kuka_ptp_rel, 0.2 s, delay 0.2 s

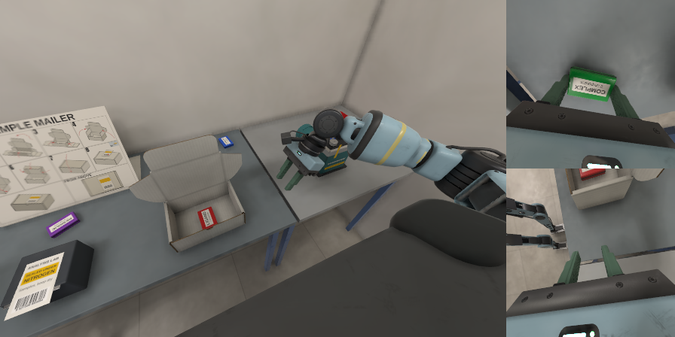R joints 77 61 -54 109 96 -79 128, 461 -257 908, -1 47 -88, 100 3 1, 40. L joints 101 64 -101 58 -82 67 -41, 503 606 794, 1 -1 -100, -54 -84 0, 74. Torso joints 425. Base. Camera 178 -31 1334, 63 -26 -73, -39 -92 0

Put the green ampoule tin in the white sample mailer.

L: PTP_REL {A1 2.17, A2 1.57, A3 0.43, A4 2.35, A5 -1.09, A6 2.26, A7 1.01}
L: GRIP(64.0)
